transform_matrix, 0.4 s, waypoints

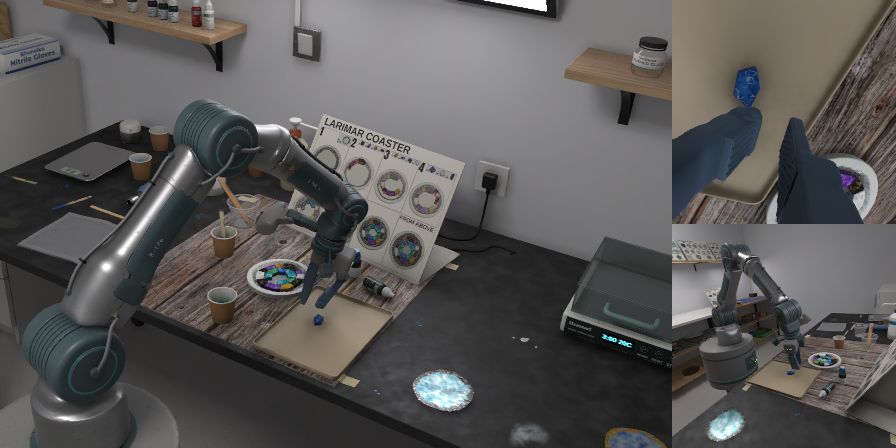R 528 -256 43, 1 26 -97, 3 97 26, 19. Base. Camera -879 -606 1034, 85 18 -49, 24 -97 5
matrix: -0.999 0.031 0.011 0.528 0.032 0.965 0.260 -0.256 -0.002 0.260 -0.966 0.043; gripper: 0.019
base: 0.000 0.000 0.000

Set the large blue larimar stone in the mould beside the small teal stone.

matrix: -0.999 0.043 0.011 0.501 0.044 0.938 0.343 -0.285 0.005 0.343 -0.939 0.034
